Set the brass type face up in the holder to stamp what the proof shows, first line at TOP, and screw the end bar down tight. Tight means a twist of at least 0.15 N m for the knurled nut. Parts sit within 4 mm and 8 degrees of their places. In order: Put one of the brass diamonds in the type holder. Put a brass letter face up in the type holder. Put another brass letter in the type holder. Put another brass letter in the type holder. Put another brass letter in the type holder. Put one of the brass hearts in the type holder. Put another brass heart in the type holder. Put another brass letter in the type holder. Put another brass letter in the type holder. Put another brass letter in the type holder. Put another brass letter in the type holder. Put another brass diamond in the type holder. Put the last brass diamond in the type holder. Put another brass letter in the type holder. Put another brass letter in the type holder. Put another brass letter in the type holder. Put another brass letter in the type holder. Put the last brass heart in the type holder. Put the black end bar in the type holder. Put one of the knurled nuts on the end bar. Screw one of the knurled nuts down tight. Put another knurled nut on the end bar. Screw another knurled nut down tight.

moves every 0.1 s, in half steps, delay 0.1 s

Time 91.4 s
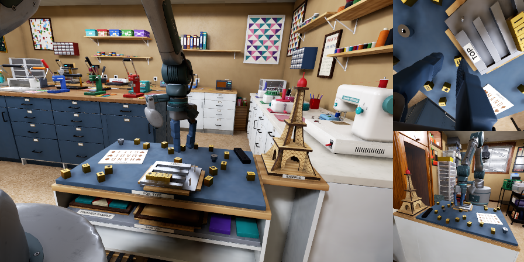C518 R486569415502600501416502445030e464434351

R504498547500398500500
R505498546500396500500
R502498545499396498500
R503500546499398498500
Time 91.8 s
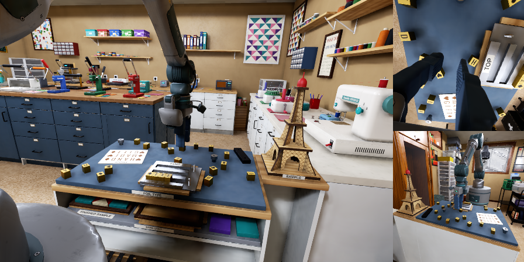C518 R487569425500600501478501402030e465439356

R504502546500398500500
R503502546500398500500
R503506544500400498500
R502508538501412498500
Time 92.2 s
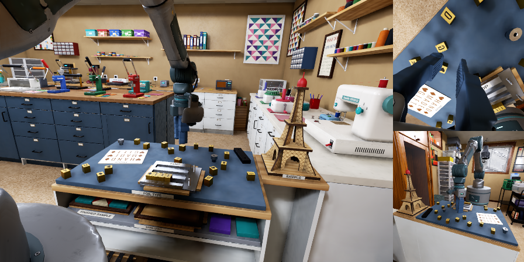C518 R487570436499600500551500414030e465446361

R502508531501428498500
R503508520500450500500
R501510512500468500500
R501506504502484499500
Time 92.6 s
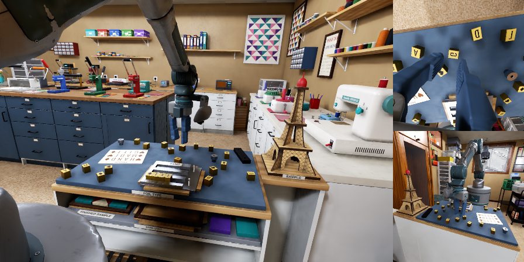C518 R488572442500600499585500447030e466453366

hold
hold
hold
R501506497
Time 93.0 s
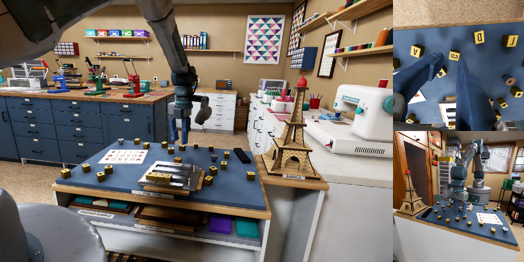C518 R488573442500600500587500451030e466453366

R501516497
R501530497
R502536499500500500497
R498526501
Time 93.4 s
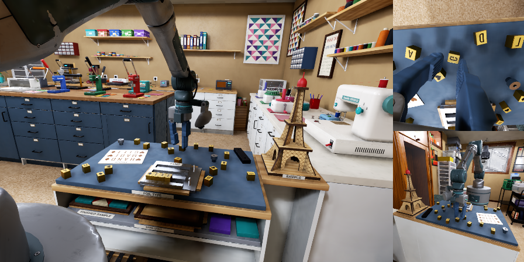C518 R488578442500600500587500451030e466456368

R494510501
hold
hold
hold
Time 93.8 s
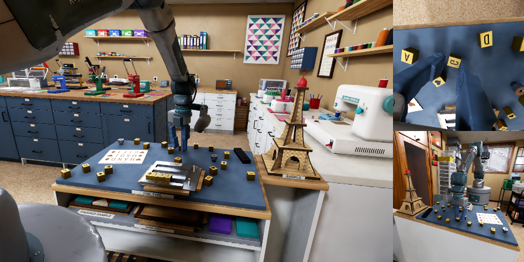C518 R487581443500600500587500451027e466458369

R501498497500500500492
hold
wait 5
R499488498
R499478498
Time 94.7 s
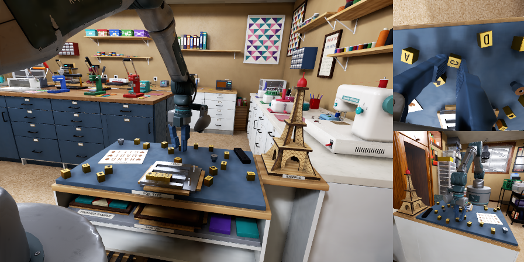C518 R487581443500600500587500451021e466458369

R499460498
R500450496500504500500
R500452488501522502500
R500464477501544502500
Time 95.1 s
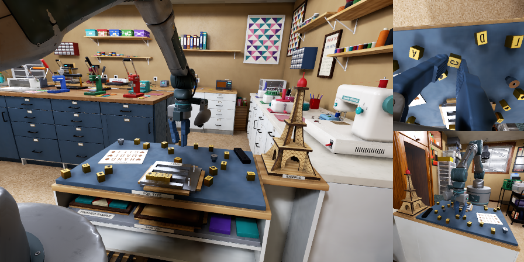C518 R487574443500600500587500450021e465454367

R502474463501570502500
R502478455501592502500
R501482449501600501500
R501486449503602502500
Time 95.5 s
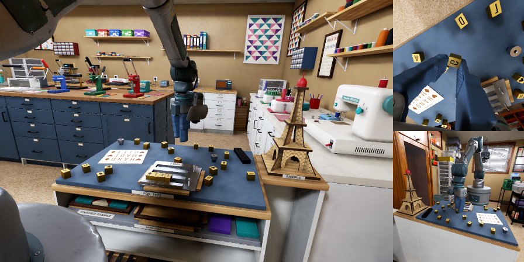C518 R488568436500600501553501415021e465446361

R501490449504602501500
R501492449502602500500
R501496450500602500500
R502498451502604502500
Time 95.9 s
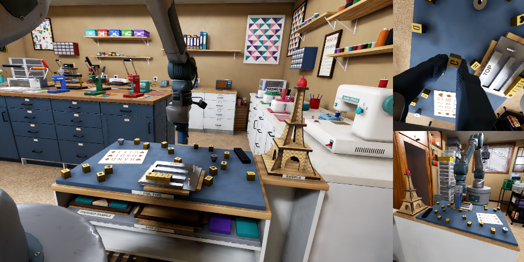C518 R488566425501600503480503402021e465438354

R501498450502604499500
R501496447502602499500
R500496449501602499500
R502498448501602498500
